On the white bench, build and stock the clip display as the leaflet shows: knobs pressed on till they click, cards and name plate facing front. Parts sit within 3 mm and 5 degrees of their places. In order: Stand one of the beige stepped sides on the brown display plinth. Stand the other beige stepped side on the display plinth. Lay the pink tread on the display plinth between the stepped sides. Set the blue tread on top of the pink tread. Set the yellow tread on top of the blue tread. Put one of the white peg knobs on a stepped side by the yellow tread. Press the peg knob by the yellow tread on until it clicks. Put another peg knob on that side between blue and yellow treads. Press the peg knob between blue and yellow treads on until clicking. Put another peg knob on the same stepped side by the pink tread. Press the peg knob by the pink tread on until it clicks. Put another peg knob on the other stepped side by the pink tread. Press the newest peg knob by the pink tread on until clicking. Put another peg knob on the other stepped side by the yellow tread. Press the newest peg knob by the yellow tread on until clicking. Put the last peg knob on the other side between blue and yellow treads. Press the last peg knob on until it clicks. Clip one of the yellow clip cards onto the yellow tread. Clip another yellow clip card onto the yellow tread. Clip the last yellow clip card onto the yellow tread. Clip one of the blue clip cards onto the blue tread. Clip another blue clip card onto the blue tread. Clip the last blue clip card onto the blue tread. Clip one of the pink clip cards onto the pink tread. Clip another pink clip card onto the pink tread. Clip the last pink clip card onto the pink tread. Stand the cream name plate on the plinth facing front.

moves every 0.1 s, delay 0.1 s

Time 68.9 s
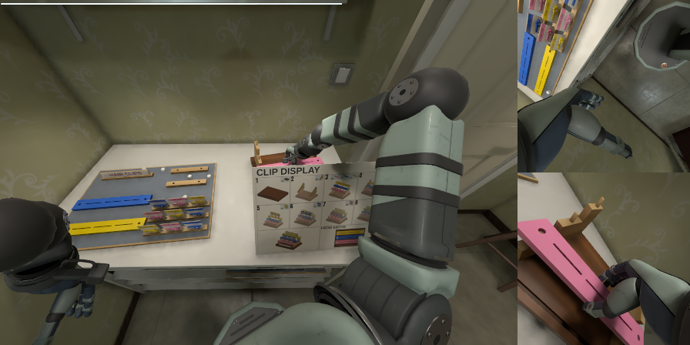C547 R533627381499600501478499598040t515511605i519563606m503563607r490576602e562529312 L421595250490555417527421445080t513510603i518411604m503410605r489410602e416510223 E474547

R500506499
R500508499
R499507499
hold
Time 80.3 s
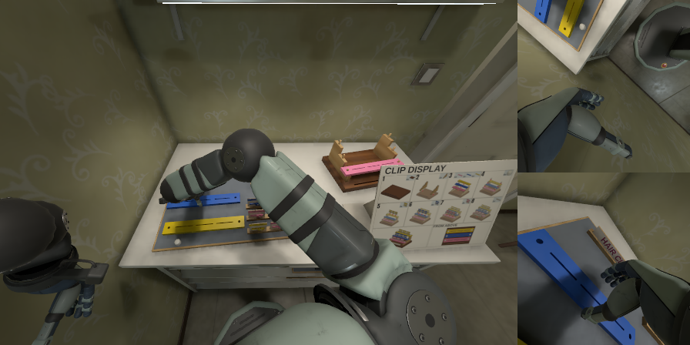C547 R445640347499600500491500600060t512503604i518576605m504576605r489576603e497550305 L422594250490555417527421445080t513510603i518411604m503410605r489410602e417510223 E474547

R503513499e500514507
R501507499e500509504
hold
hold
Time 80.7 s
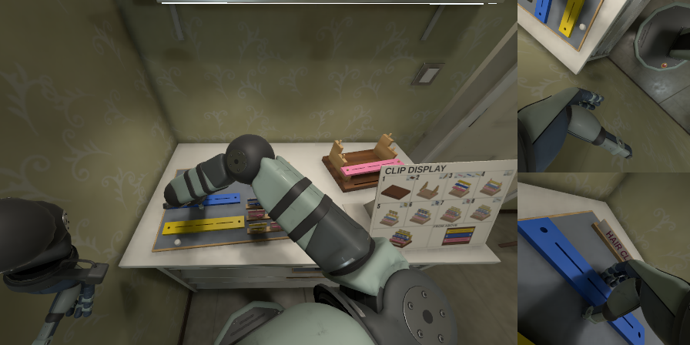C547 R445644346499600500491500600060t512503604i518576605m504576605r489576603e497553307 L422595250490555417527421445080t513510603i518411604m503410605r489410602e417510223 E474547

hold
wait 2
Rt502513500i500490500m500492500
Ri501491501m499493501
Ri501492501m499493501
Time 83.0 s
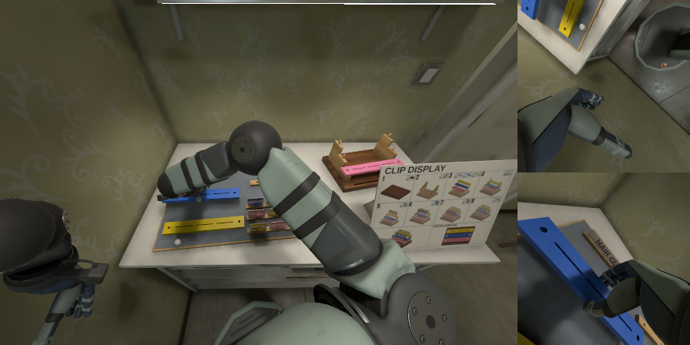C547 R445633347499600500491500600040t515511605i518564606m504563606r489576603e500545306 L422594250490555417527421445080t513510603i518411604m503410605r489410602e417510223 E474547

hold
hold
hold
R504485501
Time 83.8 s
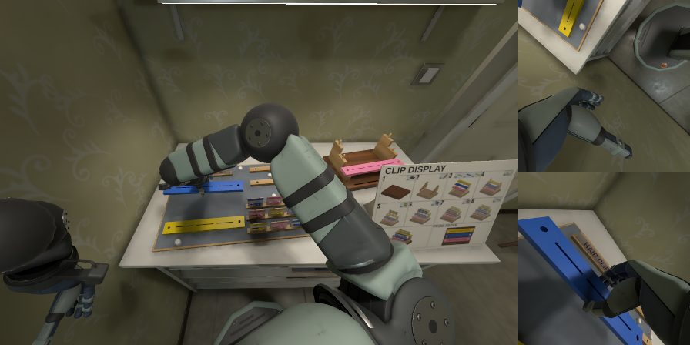C547 R454621351499600498492502600040t515511605i518564606m504563606r489576603e510536308 L422595250490555417527421445080t513510603i518411604m503410605r489410602e417510224 E474547

R549486522497501499500
R549489522497500500500
R549490522496500499500
R549490521496501499500
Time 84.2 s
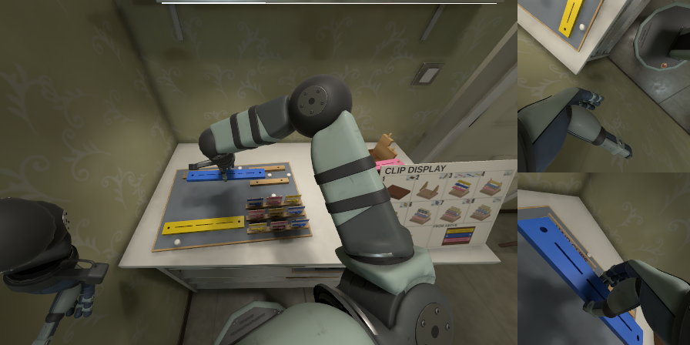C547 R475616360500600492492508599040t515511605i518564606m504563606r489576603e528530312 L422594250490555417527421445080t513510603i518411604m503410605r489410602e417510223 E474547

R549489521497501499500e541497508
R550489522497501499500
R550490521497501499500
R550489521497501500500
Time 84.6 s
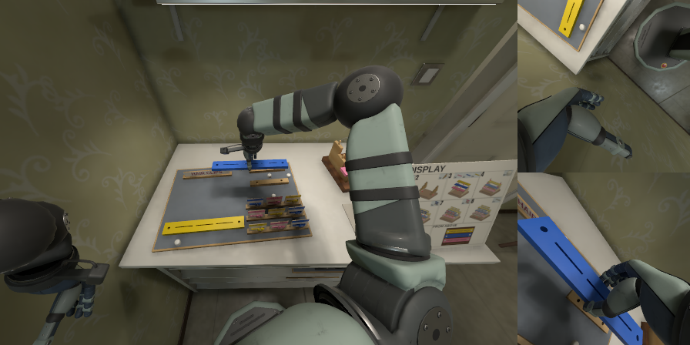C547 R497612370501599488493513599040t515511605i518564606m504563606r489576603e546529314 L422595250490555417527421445080t513510603i518411604m503410605r489410602e416510223 E474547

R548489520497500500500
R549490518498500499500
R550490517498500499500
R551491516
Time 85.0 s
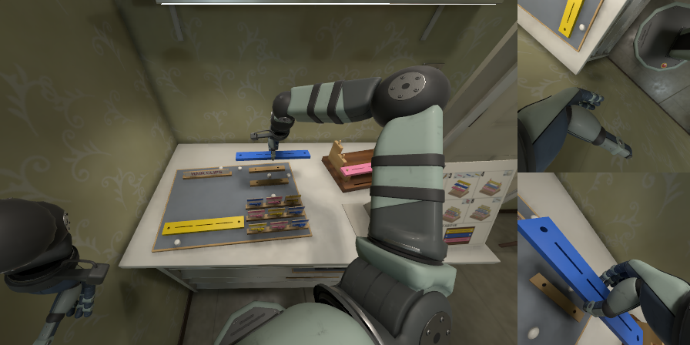C547 R519608378501599484493516598040t515511605i518564606m504563606r489576603e560529313 L422595250490555417527421445080t513510603i518411604m503410605r489410602e416510223 E474547

R552492515
R552492514500499500500
R552492513500498500500e525509496
R552493511
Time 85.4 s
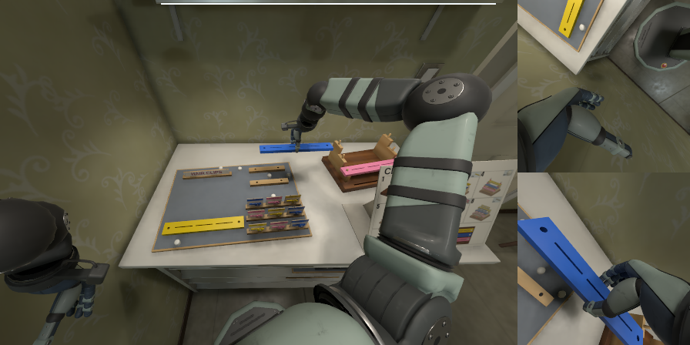C547 R542604385501599483491517598040t515511605i518564606m504563606r489576603e573531310 L421595250490555417527421445080t513510603i518411604m503410605r489410602e416510223 E474547

R551494509501498500500
R551493509502498500500
R553494507502498500500
R553495506503497500500
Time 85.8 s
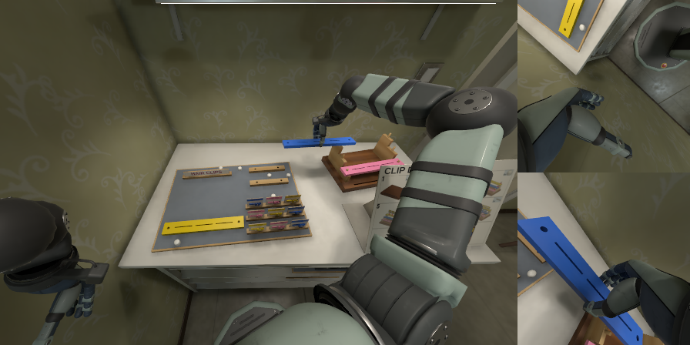C547 R565602390501599485488515598040t515511605i518564606m504563606r489576603e582535307 L421594250490555417527421445080t513510603i518411604m503410605r489410602e416510223 E474547

R553495505503497500500
R553495504503497500500
R553496503504497500500
R553496503504497500500
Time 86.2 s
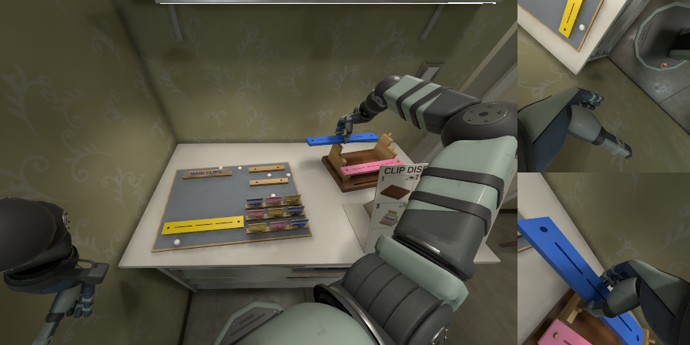C547 R589601393501600491483509598040t515511605i518564606m504563606r489576603e589539304 L421594250490555417527421445080t513510603i518411604m503410605r489410602e416510223 E474547

R552495503504497501500
R552496504504498501500
R551499504503498500500
R538512502503497500500
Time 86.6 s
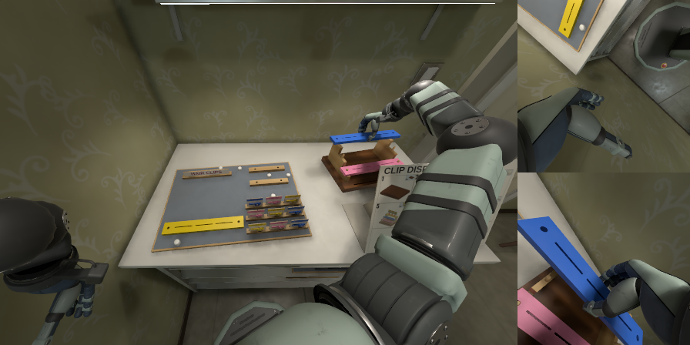C547 R612600395500600496479504598040t515511605i518564606m504563606r489576603e591547308 L421594250490555417527421445080t513510603i518411604m503410605r489410602e416510223 E474547

R524525500
R511526499
R502519498
R498510498
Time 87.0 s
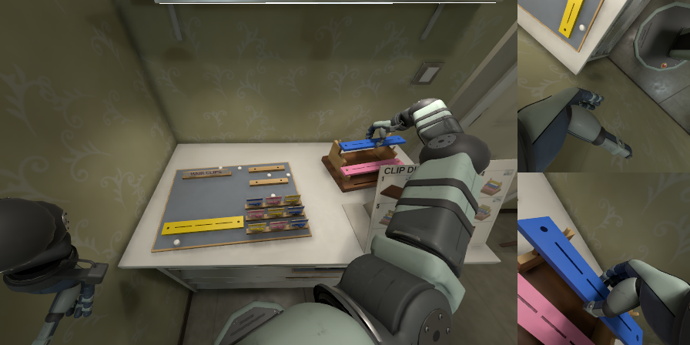C548 R619611396500600497478503597040t515511605i518564606m504563606r489576603e593556309 L421594250490555417527421445080t513510603i518411604m503410605r489410602e415510223 E474547

R498501498
hold
hold
hold
hold
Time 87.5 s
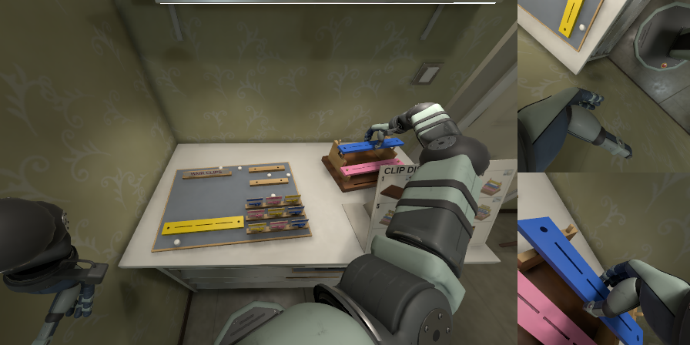C547 R619612396500600498478502597040t515511605i518564606m504563606r489576603e593556310 L421594250490555417527421445080t513510603i518411604m503410605r489410602e416510223 E474547

hold
R498498497
R497497496
hold
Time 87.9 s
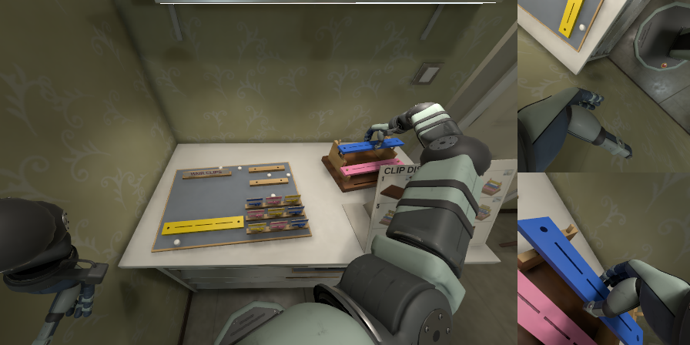C548 R619612396500600498478502597040t515511605i518564606m504563606r489576603e594555309 L421594250490555417527421445080t513510603i518411604m503410605r489410602e416510223 E474547

hold
hold
R501503498
R503508497501499500500
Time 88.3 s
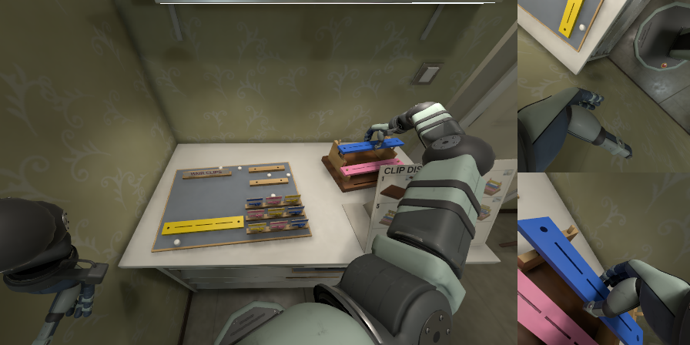C547 R619613395500600498478502597040t515511605i518564606m504563606r489576603e594556309 L421594250490555417527421445080t513510603i518411604m503410605r489410602e416510223 E474547

R504509497
R504508498501500500500
R502504498501500500500
hold
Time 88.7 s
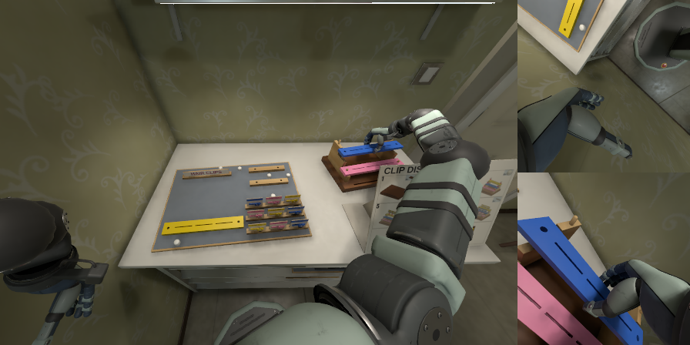C548 R621617395500600499477501597040t515511605i518564606m504563606r489576603e595558309 L421594250490555417527421445080t513510603i518411604m503410605r489410602e416510223 E474547

hold
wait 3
R499499498
R500500498
R500500499
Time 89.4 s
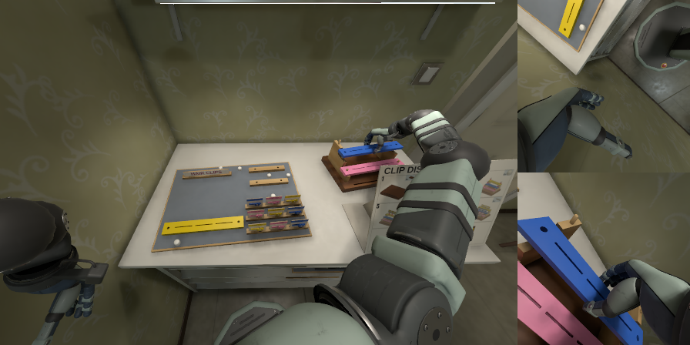C547 R621617395500600499477501597040t515511605i518564606m504563606r489576603e595559309 L421594250490555417527421445080t513510603i518411604m503410605r489410602e416510223 E474547

R498500499
hold
R498499497
R499500496
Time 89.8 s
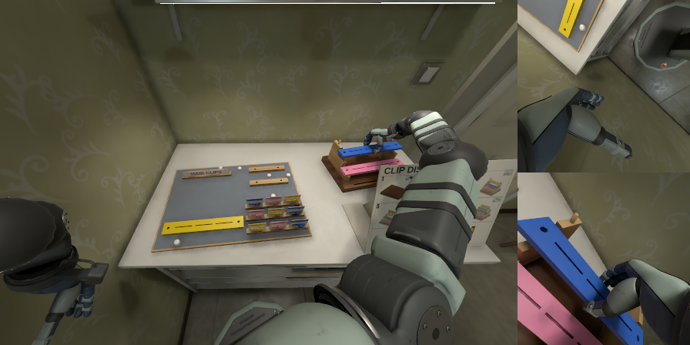C547 R620617396500600499477501597040t515511605i518564606m504563606r489576603e595559309 L421594250490555417527421445080t513510603i518411604m503410605r489410602e416510223 E474547

hold
R501499498
R500500498
R499500498
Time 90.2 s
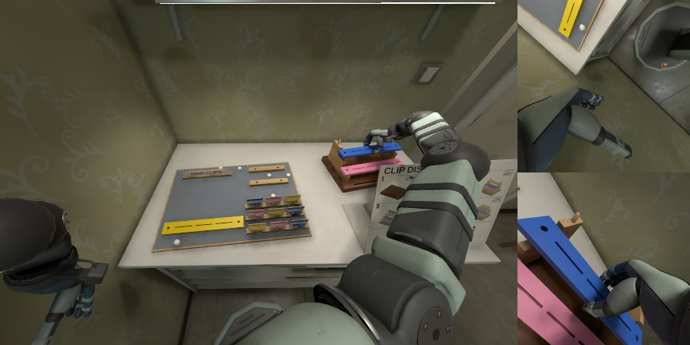C547 R621618395500600499477501597040t515511605i518564606m504563606r489576603e595559309 L421594250490555417527421445080t513510603i518411604m503410605r489410602e416510223 E474547

hold
hold
R499498498
hold
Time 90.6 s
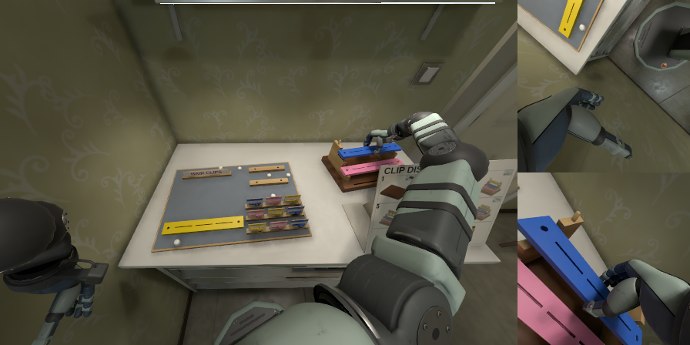C547 R621618395500600499477501597040t515511605i518564606m504563606r489576603e595559309 L421594250490555417527421445080t513510603i518411604m503410605r489410602e416510223 E474547

hold
R499502498
R499506498500500499500
R499507498
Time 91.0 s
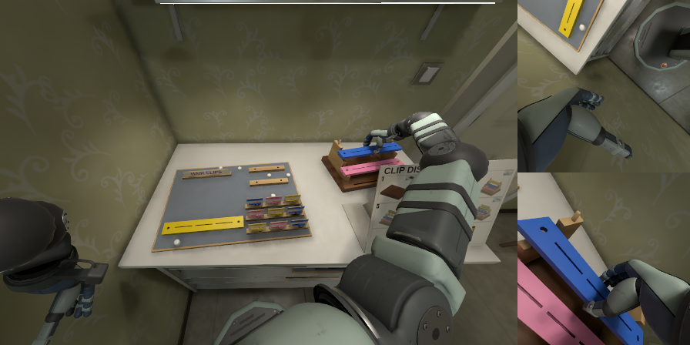C547 R621620395500600499477501597040t515511605i518564606m504563606r489576603e595560309 L421594250490555417527421445080t513510603i518411604m503410605r489410602e416510223 E474547

R499506499501500499500
R499503498
hold
hold
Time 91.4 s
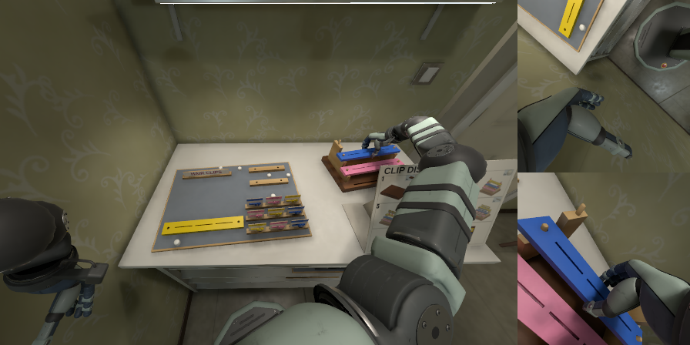C547 R621622396501600500477501597040t515511605i518564606m504563606r489576603e596560309 L421594250490555417527421445080t513510603i518411604m503410605r489410602e416510223 E474547

R499499498t500505500i500498500m500497499
Rt499500500i500499500m500499500
Rt500499500i500501500m500501500r500501500
Ri500501500
Rt500499500i500502500m500501500r500502500
Ri500502500m500502500r500502500
Rt500495500i500505500m500505500r500505500
R499497498t499493499i500509499m500510499r500509500
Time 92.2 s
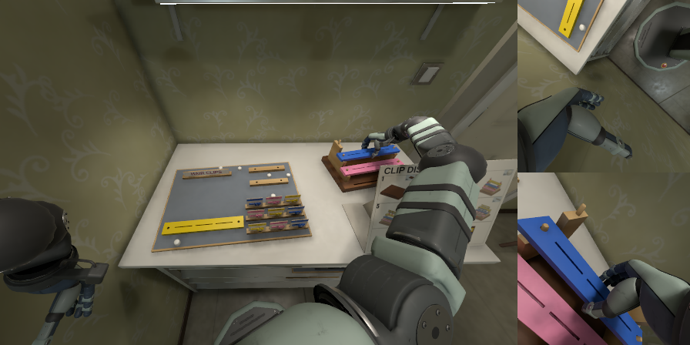C547 R621622396501600500477501597045t515509605i518566606m503566606r489578603e596561309 L421594250490555417527421445080t513510603i518411604m503410605r489410602e416510223 E474547

R499490498t499493499i500509499m500510499r500509500
R499483498t498496499r500505499
R498481497t499499500r500500499
R497483497t499501500
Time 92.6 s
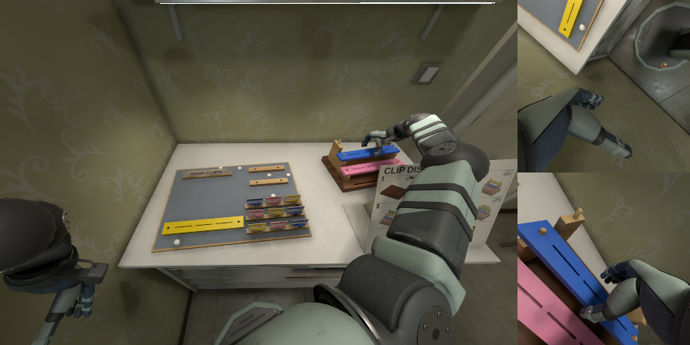C547 R621618396501600500477501597061t513502604i518575605m503576605r489587602e595558308 L421594250490555417527421445080t513510603i518411604m503410605r489410602e416510223 E474547

Rr500498500
R499496498m500499500r500498500
Rr500497500
Rr500497500
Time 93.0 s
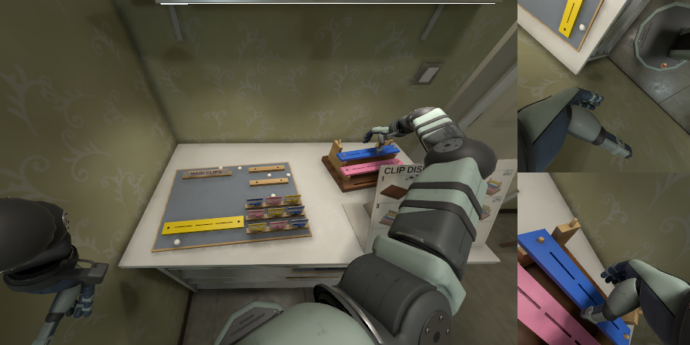C547 R620615395501600500477501597060t513503604i518576605m503576605r489583602e595556308 L421594250490555417527421445080t513510603i518411604m503410605r489410602e416510223 E474547

Rt500498500i500502500m500502500r500494500
Rt500495500i500505500m500505500r500498500
Rt500492500i500508500m500509500r500503500
Rt500490499i500509500m500511500r500507500
Rt500491499i500508500m500509500r500509500
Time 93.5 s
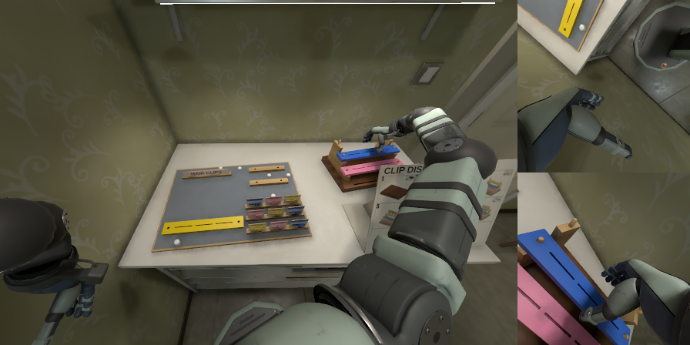C547 R620615395501600500477501597073t513497605i518582605m503582606r489582602e595556308 L421594250490555417527421445080t513510603i518411604m503410605r489410602e416510223 E474547

Ri500505499m500506500r500506500
hold
hold
hold
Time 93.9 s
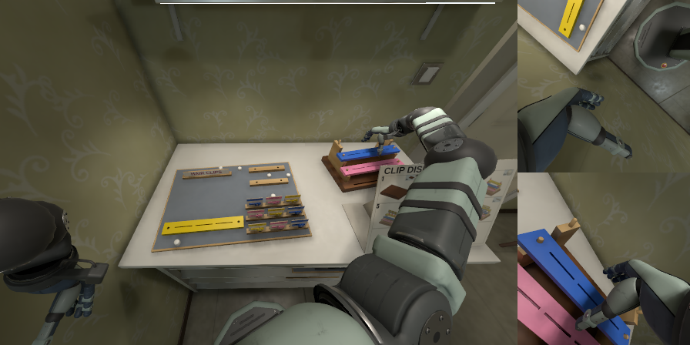C547 R620615395501600500477501597081t513490603i518587605m503590606r489590602e595556308 L421594250490555417527421445080t513510603i518411604m503410605r489410602e416510223 E474547

R498485498t500506501i500499500m500498499r500498500
R493472498500501499500t500509501i500496500m500495499r500494500
R476471499501502498500i500493500m500492500r500491500
R460479498501503498500t500506500i500493499m500490500r500490500e500477489
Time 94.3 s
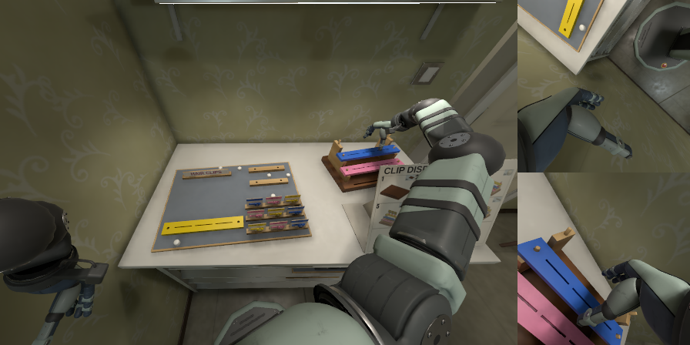C548 R615606396503600500479500598073t513497604i518581607m503585605r489584602e594550306 L421594250490555417527421445080t513510603i518411604m503410605r489410602e415510223 E474547

R451491498501503497500t500505500m500494500r500495500
R447503498501503496500t500504500i500501499m500495500r500495500
R446508499502504496500t500502500i500501500m500499500
R446509499502504497500t500508500i500496500m500497500
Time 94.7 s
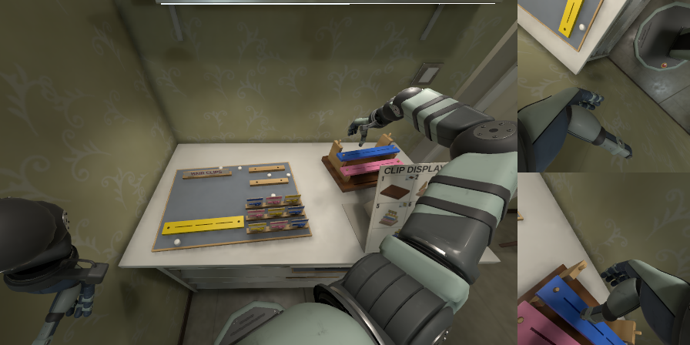C547 R593606396508600502484499599063t513502604i518578605m503578605r489577602e594543302 L421594250490555417527421445080t513510603i518411604m503410605r489410602e416510224 E474547

R445510499502504497500t500501500i500498500
R445509499502503497500
R445508497502503497500
R447508496501503498500
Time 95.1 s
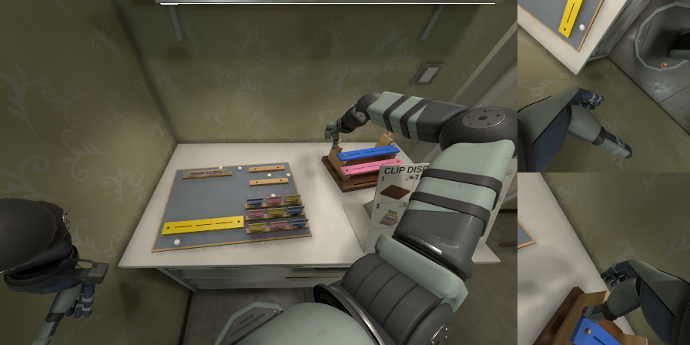C547 R569610396513599504490497599059t513504604i518575605m503576605r489576602e586539307 L421594250490555417527421445080t513510603i518411604m503410605r489410602e416510223 E474547

R447509494501503498500
R446509491501503498500e468495516
R447508488501502499500
R447508486501502499500
